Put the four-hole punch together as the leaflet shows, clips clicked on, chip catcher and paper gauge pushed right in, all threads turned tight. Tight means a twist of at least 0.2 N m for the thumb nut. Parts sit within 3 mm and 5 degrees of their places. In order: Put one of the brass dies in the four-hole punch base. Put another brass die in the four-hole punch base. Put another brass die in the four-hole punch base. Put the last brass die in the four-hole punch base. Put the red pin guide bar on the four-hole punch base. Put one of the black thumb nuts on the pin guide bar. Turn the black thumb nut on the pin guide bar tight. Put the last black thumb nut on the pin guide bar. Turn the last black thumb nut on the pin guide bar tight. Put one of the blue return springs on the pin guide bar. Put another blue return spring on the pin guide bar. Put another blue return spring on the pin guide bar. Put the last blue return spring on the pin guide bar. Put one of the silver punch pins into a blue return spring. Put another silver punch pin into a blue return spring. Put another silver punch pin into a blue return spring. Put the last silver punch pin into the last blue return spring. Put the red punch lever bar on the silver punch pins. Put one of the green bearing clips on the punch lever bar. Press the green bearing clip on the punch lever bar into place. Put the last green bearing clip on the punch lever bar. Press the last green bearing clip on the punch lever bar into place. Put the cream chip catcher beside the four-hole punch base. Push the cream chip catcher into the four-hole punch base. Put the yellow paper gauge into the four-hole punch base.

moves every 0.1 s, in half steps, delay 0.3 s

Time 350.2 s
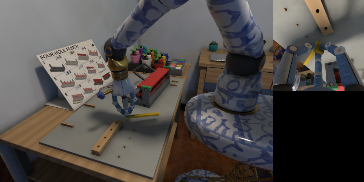C527 R484591393508600501480500598012t500483646i510506647m488506647e536481359

R505504498500462500500i489498496m511498496
R505504498500460500500i487499494m511498494
R504504498500460500500
R505506498501462498500e504498498
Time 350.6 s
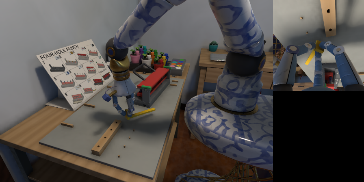C527 R485591393508600504453500589012t500483646i512504649m490505649e537478361

R506508497501462498500i496501497m502500497
R506510497503462499500i496503497m502501497
R505514498503462499500i495504497
R505516498501464498500i493503496m507500496
